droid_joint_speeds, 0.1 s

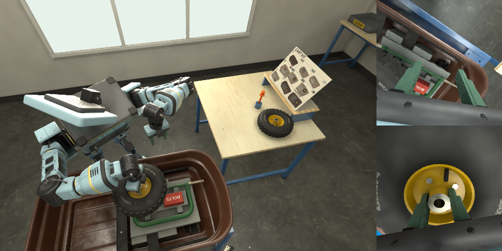R joints 139 19 -87 83 106 -100 26, 537 -69 288, -1 1 -100, -64 77 2, 32. L joints 151 36 -86 107 119 -103 63, 431 145 355, 0 0 -100, 21 98 0, 60. Torso joints 327. Base. Camera 983 -180 1227, -46 44 -77, 70 72 0

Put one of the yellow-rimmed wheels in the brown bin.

[0.00, -0.04, 0.00, -0.03, 0.00, -0.01, 0.01, 1.00, -0.01, 0.04, 0.00, 0.02, 0.00, 0.00, -0.02, 0.45, 0.000, -0.051, -0.157, -0.53]
